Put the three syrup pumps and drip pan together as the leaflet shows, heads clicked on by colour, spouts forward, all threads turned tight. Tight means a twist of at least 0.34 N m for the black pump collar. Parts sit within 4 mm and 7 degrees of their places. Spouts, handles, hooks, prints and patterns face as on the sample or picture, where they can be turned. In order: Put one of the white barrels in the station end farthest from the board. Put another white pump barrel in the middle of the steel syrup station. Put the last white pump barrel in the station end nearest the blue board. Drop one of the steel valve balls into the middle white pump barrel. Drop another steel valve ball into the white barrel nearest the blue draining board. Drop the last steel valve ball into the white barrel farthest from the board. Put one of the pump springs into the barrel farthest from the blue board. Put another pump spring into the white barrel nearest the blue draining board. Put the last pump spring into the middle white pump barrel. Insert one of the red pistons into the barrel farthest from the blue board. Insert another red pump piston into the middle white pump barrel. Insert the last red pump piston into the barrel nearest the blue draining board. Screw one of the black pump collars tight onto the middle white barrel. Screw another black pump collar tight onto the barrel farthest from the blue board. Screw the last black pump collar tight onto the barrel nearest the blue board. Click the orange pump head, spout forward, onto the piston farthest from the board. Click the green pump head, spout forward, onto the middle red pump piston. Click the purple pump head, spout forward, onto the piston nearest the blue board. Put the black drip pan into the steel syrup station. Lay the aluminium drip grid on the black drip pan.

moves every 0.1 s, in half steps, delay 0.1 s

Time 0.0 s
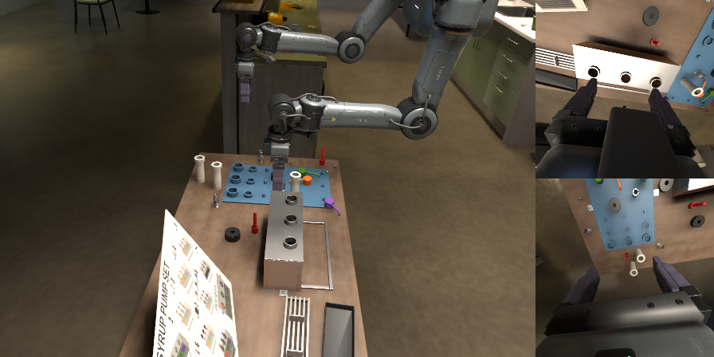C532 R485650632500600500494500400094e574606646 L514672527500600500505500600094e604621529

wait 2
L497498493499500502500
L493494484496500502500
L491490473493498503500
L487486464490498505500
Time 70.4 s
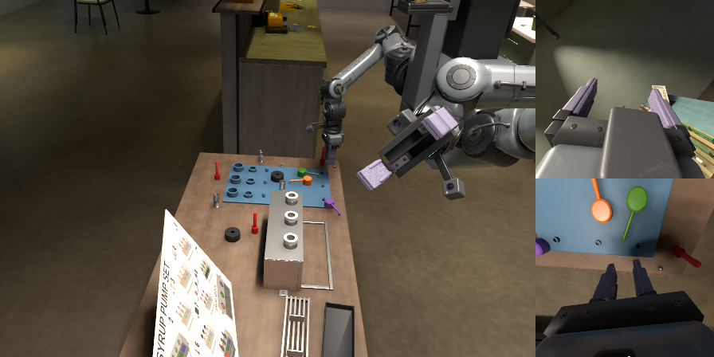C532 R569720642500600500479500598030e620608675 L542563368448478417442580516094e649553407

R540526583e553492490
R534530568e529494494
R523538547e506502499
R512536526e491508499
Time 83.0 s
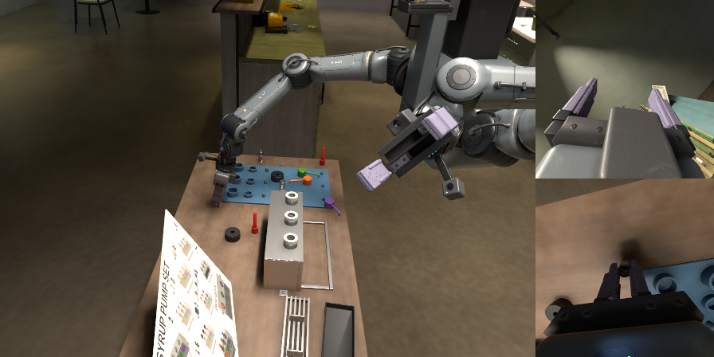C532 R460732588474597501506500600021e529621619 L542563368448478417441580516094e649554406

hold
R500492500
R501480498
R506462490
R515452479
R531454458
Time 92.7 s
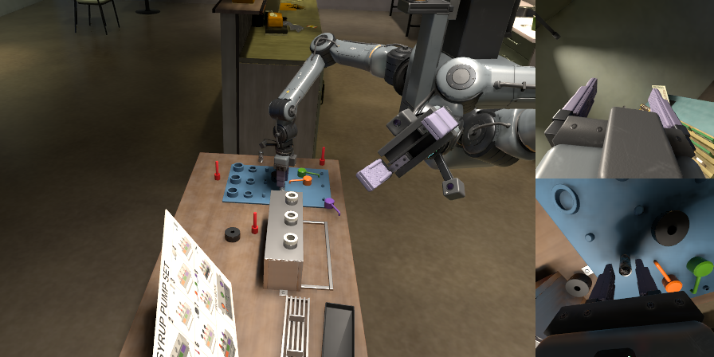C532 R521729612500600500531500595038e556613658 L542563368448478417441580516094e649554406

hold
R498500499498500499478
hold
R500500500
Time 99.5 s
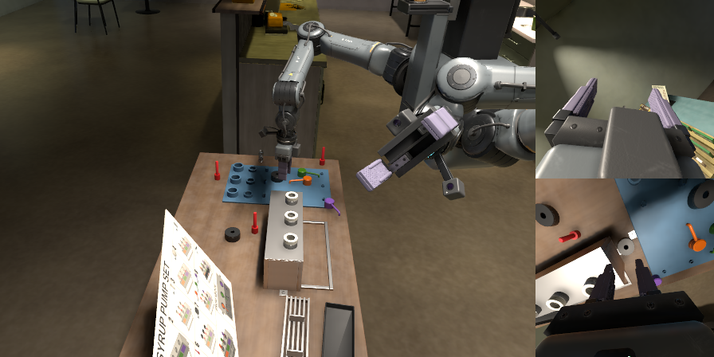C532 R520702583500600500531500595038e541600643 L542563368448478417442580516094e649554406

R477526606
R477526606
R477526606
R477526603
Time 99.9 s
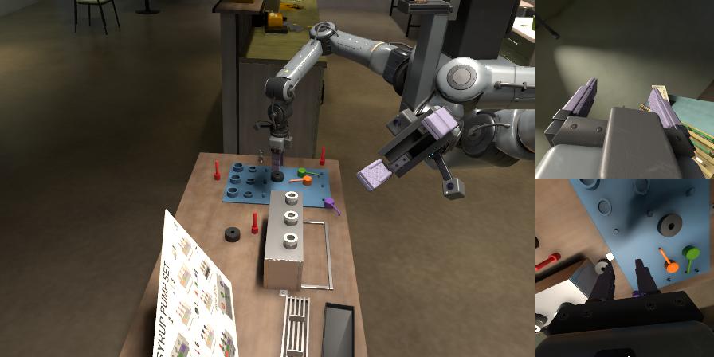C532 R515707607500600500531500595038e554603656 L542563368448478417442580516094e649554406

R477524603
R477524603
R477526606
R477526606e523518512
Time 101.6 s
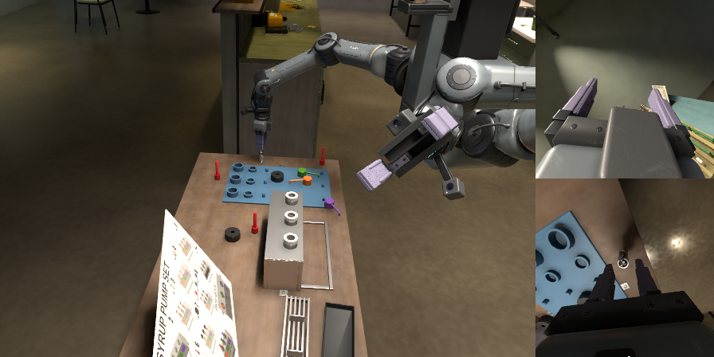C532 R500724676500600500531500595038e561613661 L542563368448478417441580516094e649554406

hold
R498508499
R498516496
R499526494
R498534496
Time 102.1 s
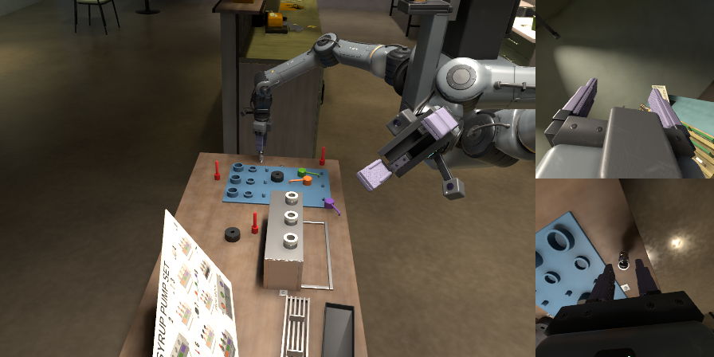C532 R499726675500600500531500595038e560614661 L542563368448478417441580516094e649554406

R498530499
R500520500
R500510500
hold
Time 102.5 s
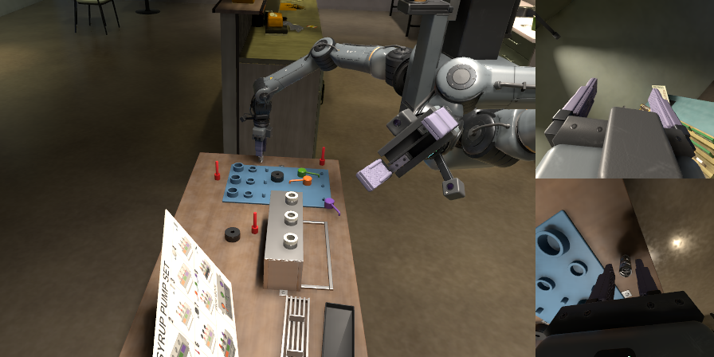C532 R499732675500600500531500595038e558618659 L542563368448478417441580516094e649554406

hold
R500500500500500500478
hold
hold
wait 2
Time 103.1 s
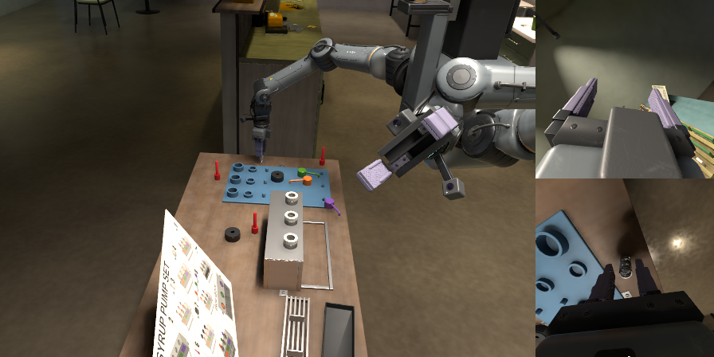C532 R499732675500600500531500595027e557618658 L542563368448478417441580516094e649554406

hold
hold
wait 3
R500490500
R501478498
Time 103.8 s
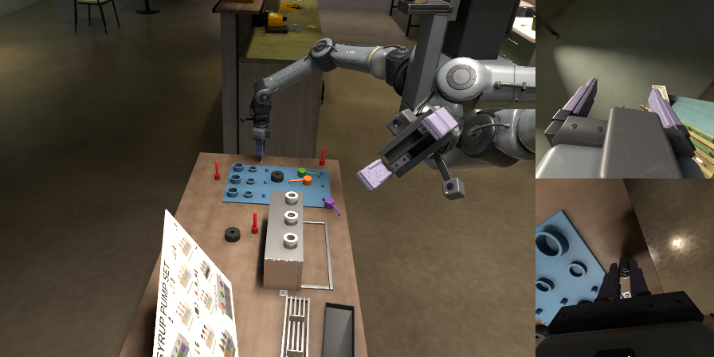C532 R499732675500600500531500595021e557618658 L542563368448478417441580516094e649554406

R503462488
R505454468
R509458442
R514466420
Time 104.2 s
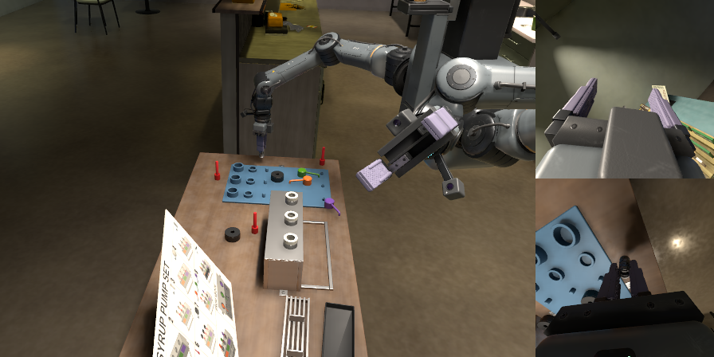C532 R500723670499600500531500595021e561614662 L542563368448478417441580516094e649554406

R516468404
R517468400
R518468398
R518468398e492486498
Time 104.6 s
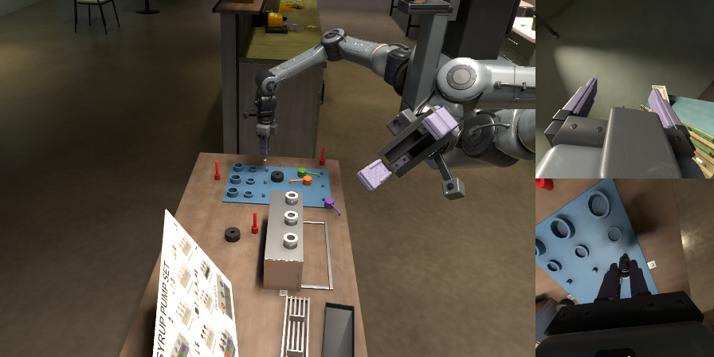C532 R504716649500600500531500595021e566610665 L542563368448478417441580516094e649554406

R517468400
R517468400
R519468399
R518466398
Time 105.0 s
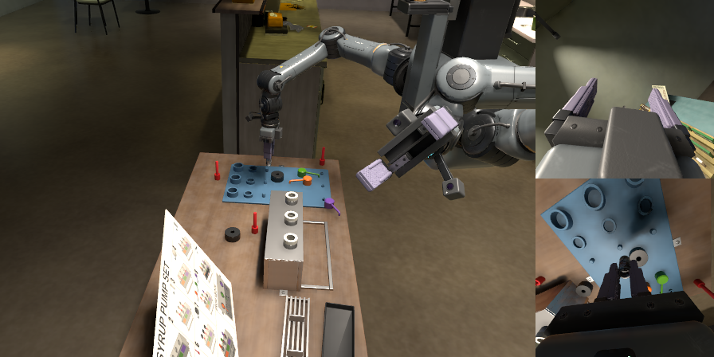C532 R508709627500600500531500595021e564608664 L542563368448478417441580516094e649554406

R516468397
R518468398e455486466 Le500500500
R517468400e452482464
R517468400e450484455
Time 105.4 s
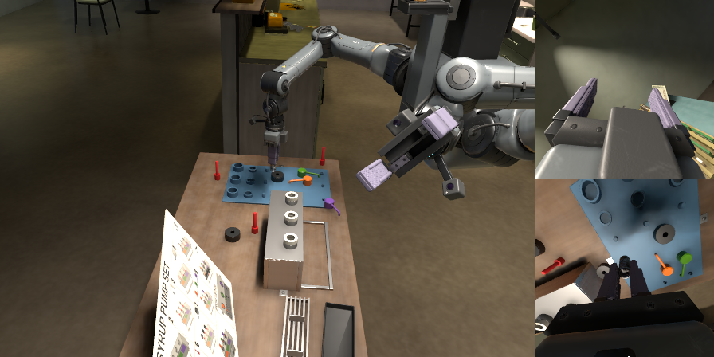C532 R512702604500600500531500595021e556606658 L542563368448478417441580516094e649554406

R518468398e446480446
R518468398e444470438
R518470398e443468428
R517474396e447460423
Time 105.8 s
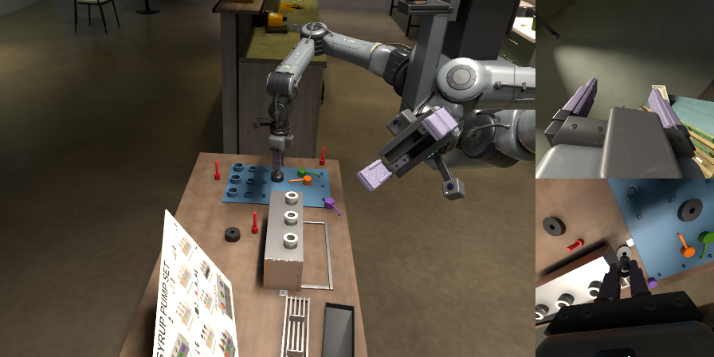C532 R516695582500600500531500595021e544601646 L542563368448478417441580516094e649554406

R517478396e450466413
R519480397e455468409
R518486394e459470402
R517492396e465482401
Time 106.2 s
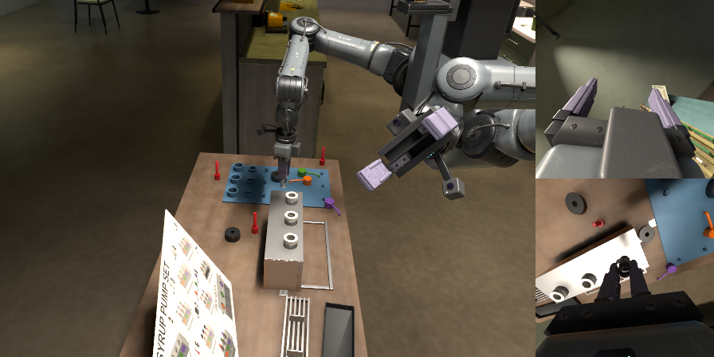C532 R520690556500600500531500595021e531591622 L542563368448478417441580516094e649554406

R518498398e471500402
R518504401e476506408
R516510416
R511512436
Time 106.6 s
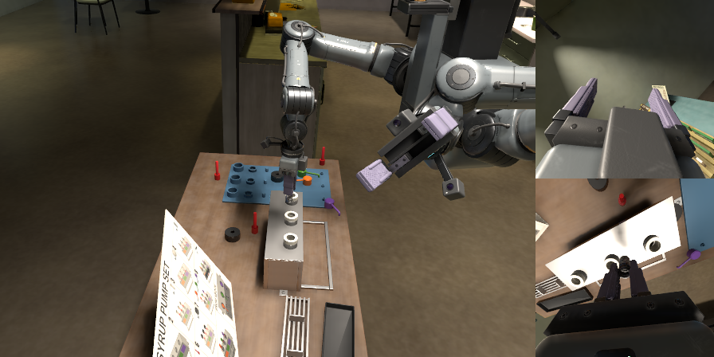C532 R524690536500600500531500595021e526591606 L542563368448478417441580516094e649554406

R505514461
R503512480
R501506494
hold
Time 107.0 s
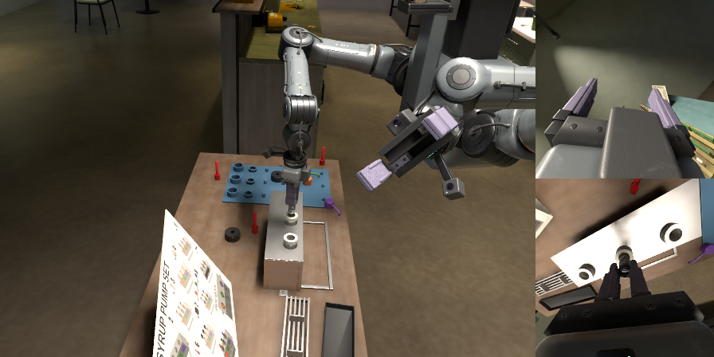C532 R525693529500600500531500595021e524594596 L542563368448478417441580516094e649554406

hold
R500500500
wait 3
R500506500
R498514499
R498516499
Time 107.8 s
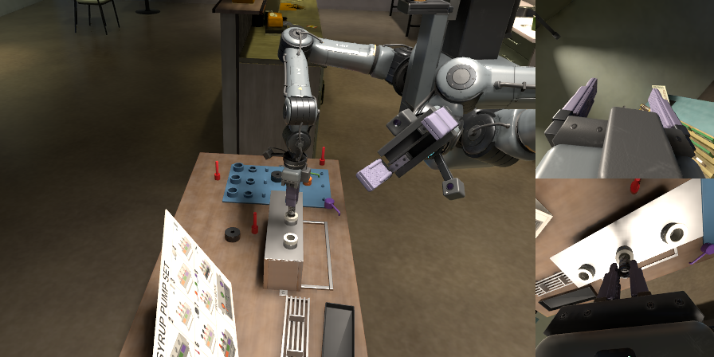C532 R525694529500600500531500595021e524594596 L542563368448478417441580516094e649554406

R500516500
hold
hold
hold
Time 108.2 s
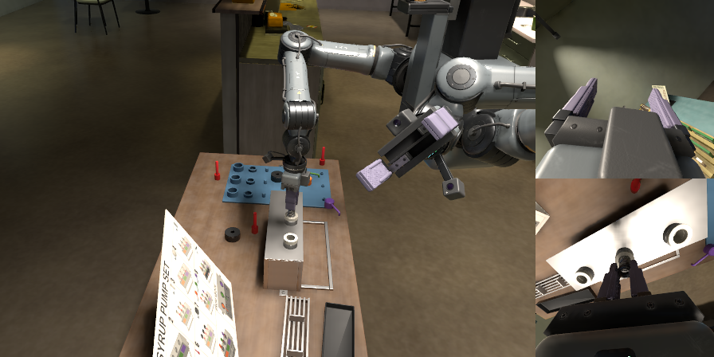C532 R525696529500600500531500595021e524596595 L542563368448478417441580516094e649554406

hold
R500506500
R500516500
R500526500
R500530500
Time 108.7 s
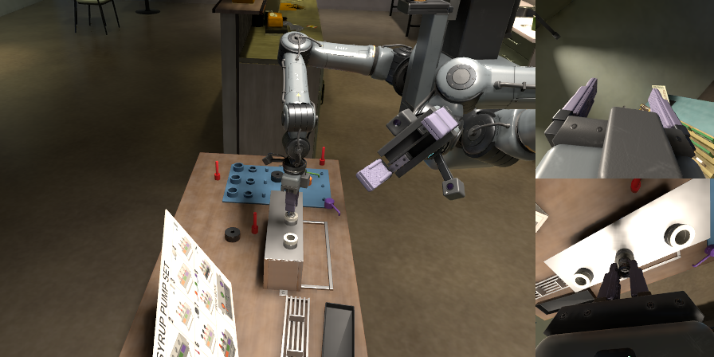C532 R525700529500600500531500595021e524599595 L542563368448478417441580516094e649554406

R500528500
R500520500
hold
hold
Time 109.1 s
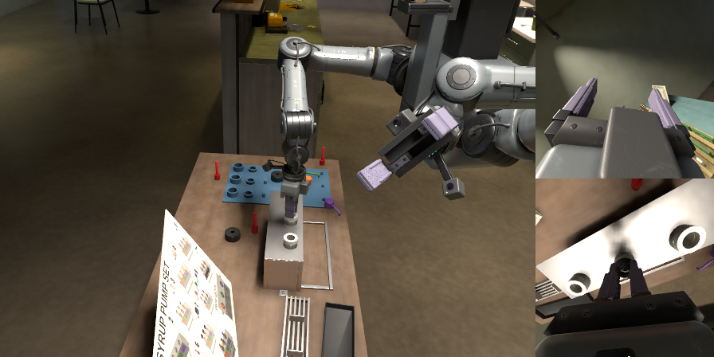C532 R525704529500600500531500595021e524601594 L542563368448478417441580516094e649554406

hold
hold
R500500500500500500514
hold
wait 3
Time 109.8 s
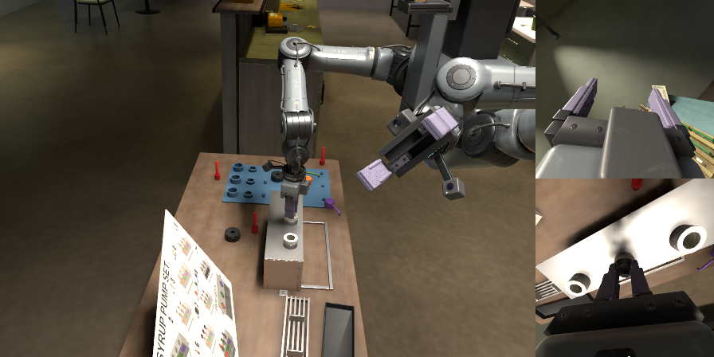C532 R525704529500600500531500595035e524601594 L542563368448478417441580516094e649554406

hold
R500498500
R500492500
R496484502500500500495
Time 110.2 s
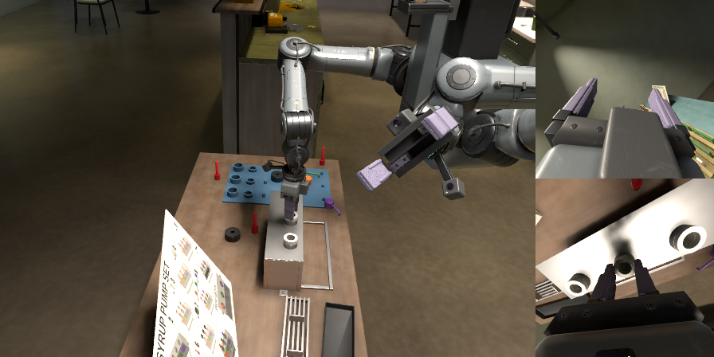C532 R525704529500600500531500595035e524601594 L542563368448478417441580516094e649554406

R485480512
R475482522
R459490536e504484528
R445500548
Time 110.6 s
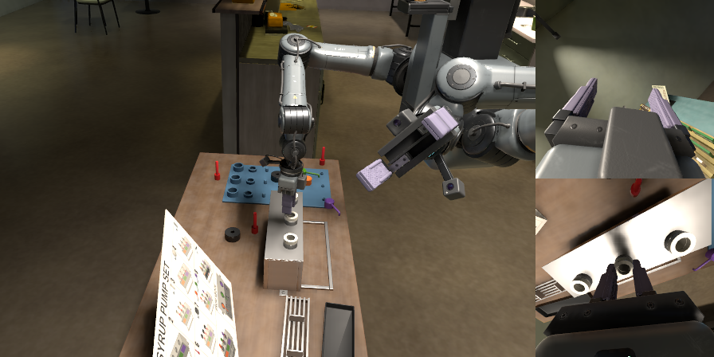C532 R522700531500600500531500595030e524599597 L542563368448478417441580516094e649554406

R431510556
R426520560
R431534559
R441546551
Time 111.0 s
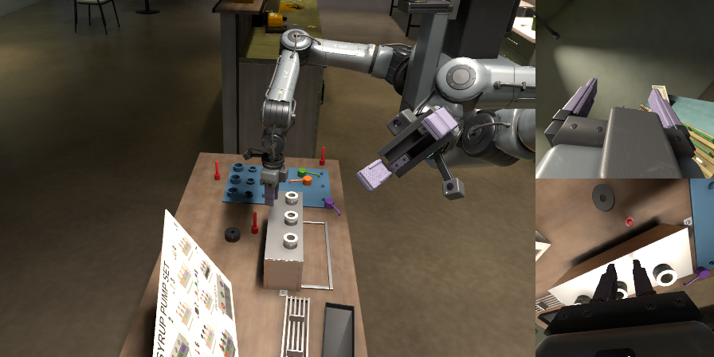C532 R506703544500600500531500595030e525599607 L542563368448478417441580516094e649554406

R456552537
R472548523
R485536512
R492522505
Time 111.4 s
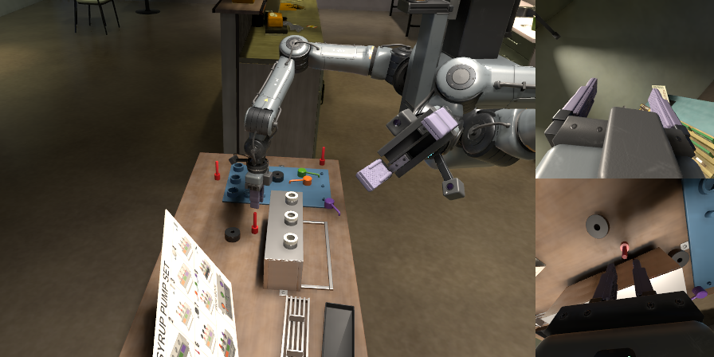C532 R497713552500600500531500595030e525605608 L542563368448478417441580516094e649554406

R496510502
R500502500
hold
hold
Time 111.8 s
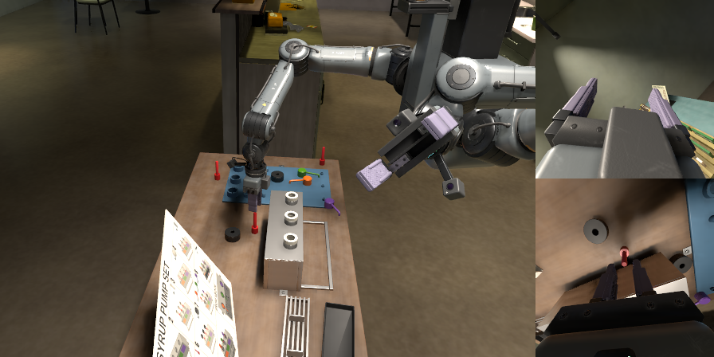C532 R496716552500600500531500595030e525606608 L542563368448478417441580516094e649554406

R500500500
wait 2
R500506500
R499514497
R499524497
R499532497e497516486
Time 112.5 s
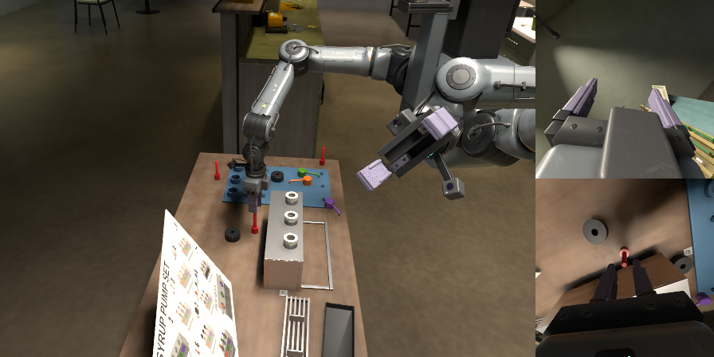C532 R496717552500600500531500595030e525607607 L542563368448478417441580516094e649554406

R501536498e496516483
R500534500
R500526500
R500518500
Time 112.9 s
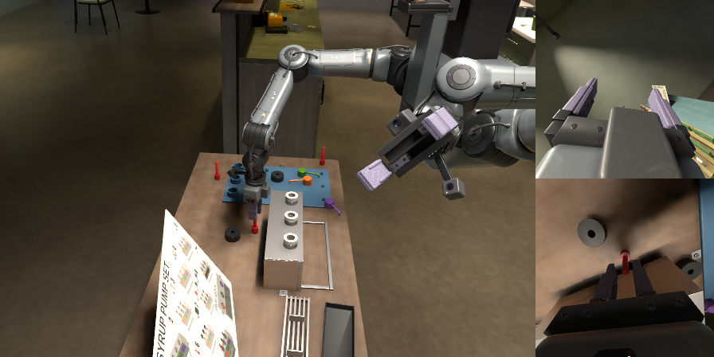C532 R496725552500600500531500595030e525612604 L542563368448478417441580516094e649554406

hold
R500502500
R500500500500500500478
hold
hold
